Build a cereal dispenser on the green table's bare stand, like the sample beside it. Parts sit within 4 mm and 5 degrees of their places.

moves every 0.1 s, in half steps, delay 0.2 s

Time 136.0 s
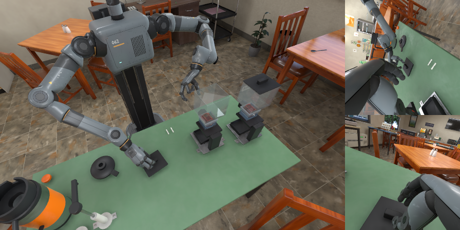C550 R457700342542590512551488415032t517522623i526570624m506571624r487540567e348621381 L518659413526583451589500546071t517497624i528410625m506410624r487460566e540613531

R504514501t500504500m500495500
Rt500504500i500496500m500495500
Rt500504500i500495500m500495500
Rt500504500i500495500m500495500
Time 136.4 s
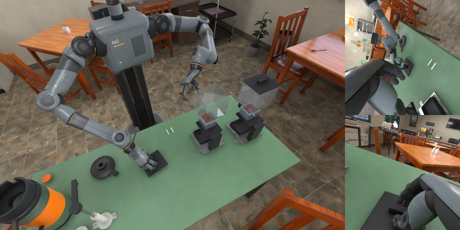C550 R459707342542590513551488415022t517526623i525564625m506564625r487540567e351627383 L518659413526583451589500546071t517497624i528410625m506410624r487460566e540613531

Rt500504500i500495500m500495500
Rt500504500i500495500m500495500
Rt500501500i500499500m500499500
Rt500508498i500497499m500497498r500500499
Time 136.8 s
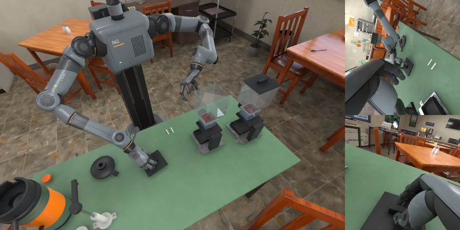C550 R459707342542590513551488415014t517529624i525560625m506560625r487540567e351627383 L518659413526583451589500546071t517497624i528410625m506410624r487460566e540613531

Rt501515495i500494497m500495496r500500497
Rt502519494i499491497m500492496
Rt501514496i499493498m500494498r500500497
Rt501511497i500494498m500495498r500500497
Rr500500497
Rr500500497
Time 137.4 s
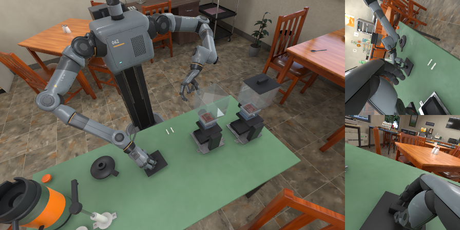C550 R459707342542590513551488415011t517531623i525559625m506559624r487540564e351627383 L518659413526583451589500546071t517497624i528410625m506410624r487460566e540613531

hold
Rr500500497
hold
R500496500
R500482500r500501498
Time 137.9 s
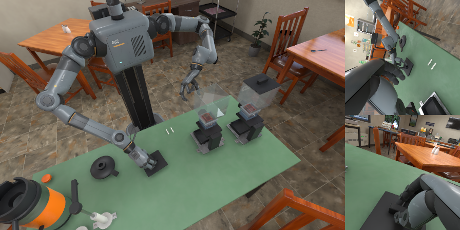C550 R459707342542590513551488415011t517531623i525559625m506559624r487540560e351627383 L518659413526583451589500546071t517497624i528410625m506410624r487460566e540613531

R500462500
R505436503
R513416508t502512497m500494498r500502499
R526404514t502514495i499493497m500493497
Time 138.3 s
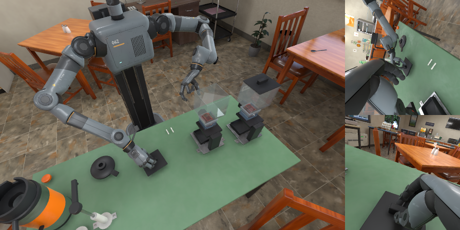C550 R459704342542590513551488415011t517531623i525559625m506559624r487541557e350624382 L518659413526583451589500546071t517497624i528410625m506410624r487460566e540613531

R539398521500502500500t502516495i499492497e510430473
R544396523t502517495i499491497m500493497
R544396523500502500500t502517495
R544396523500502500500
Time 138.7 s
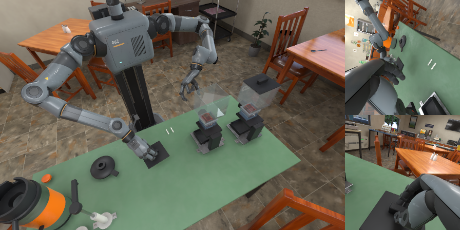C550 R464684345542590512550488414011t517531623i525559624m506558624r486543556e350610377 L518659413526583451589500546071t517497624i528410625m506410624r487460566e540613531

R546394525500502500500
R544396525500502500500e528450482
R544396523500502500500
R544396523500502500500
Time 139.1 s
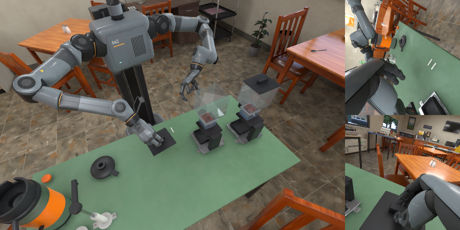C550 R473664349543590511549488414011t517531623i525559625m506558624r486543556e354599373 L518659413526583451589500546071t517497624i528410625m506410624r487460566e540613531

R544396525500502500500
R544394525500502500500
R546396525500504500500e545454489
R554402528e558454489
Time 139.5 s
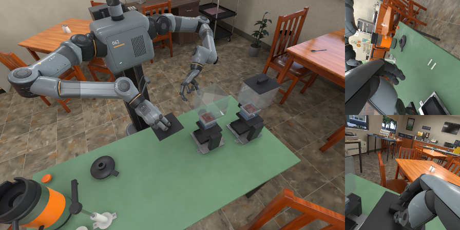C550 R484639355543590511547488413011t517531623i525559625m506558624r486543556e360590370 L518659413526583451589500546071t517497624i528410625m506410624r487460566e540613531

R561408532500502500500
R572424537500504500500
R584438543500504500500
R594458548500506500500e608480500
